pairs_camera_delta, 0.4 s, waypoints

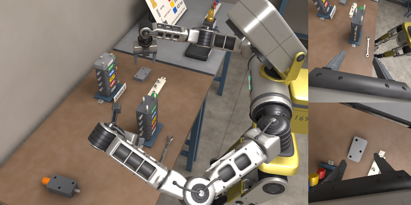R -46 -207 1510, -3 60 80, 99 -8 10, 79. L -82 114 996, 26 11 96, 92 28 -28, 79. Base. Camera 1856, 0 -72 -69

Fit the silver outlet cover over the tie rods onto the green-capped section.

R: position x=-12 y=-2 z=+15 rotation rx=-7.0 ry=+17.2 rz=+17.2 | L: position x=+0 y=+0 z=+0 rotation rx=+0.1 ry=+0.0 rz=+0.0 | base forward=+0 left=+0 turn_left=+0.0
